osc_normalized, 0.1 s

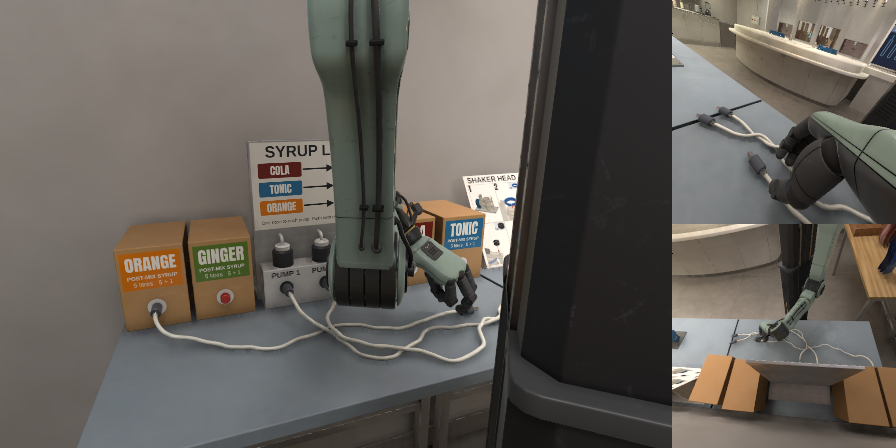R 23 -473 52, -16 -31 -94, -90 44 1, 32, tips 20 31 148, 31 82 150, 8 82 150, -13 48 79. Base. Camera -39 344 438, 37 -89 -26, -92 -38 -1

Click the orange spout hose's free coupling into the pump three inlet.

[-0.005, -0.032, 0.011, -0.020, -0.022, -0.104, 0.44, 0.000, 0.000, 0.000, 0.000, 0.000, 0.000, 0.000, 0.000, 0.000, 0.000, 0.000, 0.000, 0.000, 0.000, 0.000]
